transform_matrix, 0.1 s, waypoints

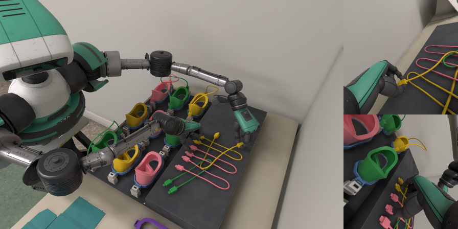R 546 238 26, 44 1 -90, -2 100 1, 36, tips 14 12 124, 15 83 126, 7 44 74, -10 40 66, -21 39 60. L 706 322 42, 5 -12 -99, -86 50 -11, 2, tips 14 -35 124, 18 -60 125, 7 -44 67, -10 -40 59, -21 -39 54. Base. Camera 776 -330 740, -37 64 -67, 86 51 0
right matrix: -0.898 -0.016 0.439 0.546 -0.011 1.000 0.013 0.238 -0.439 0.007 -0.898 0.026; gripper: 0.036; thumb: 0.014 0.012 0.124; index: 0.015 0.083 0.126; middle: 0.007 0.044 0.074; ring: -0.010 0.040 0.066; little: -0.021 0.039 0.060
left matrix: -0.504 -0.862 0.054 0.706 -0.860 0.496 -0.118 0.322 0.075 -0.106 -0.992 0.042; gripper: 0.002; thumb: 0.014 -0.035 0.124; index: 0.018 -0.060 0.125; middle: 0.007 -0.044 0.067; ring: -0.010 -0.040 0.059; little: -0.021 -0.039 0.054
base: 0.000 0.000 0.000

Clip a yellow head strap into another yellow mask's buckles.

right matrix: -0.901 -0.016 0.434 0.547 -0.011 1.000 0.014 0.238 -0.434 0.008 -0.901 0.020; gripper: 0.037; thumb: 0.018 0.012 0.125; index: 0.015 0.084 0.126; ring: -0.010 0.041 0.065
left matrix: -0.508 -0.861 0.041 0.707 -0.858 0.501 -0.112 0.323 0.076 -0.092 -0.993 0.052; gripper: 0.000; thumb: 0.019 -0.056 0.116; index: 0.019 -0.040 0.116; middle: 0.007 -0.045 0.063; ring: -0.010 -0.041 0.057; little: -0.021 -0.040 0.052
base: 0.000 0.000 -0.001
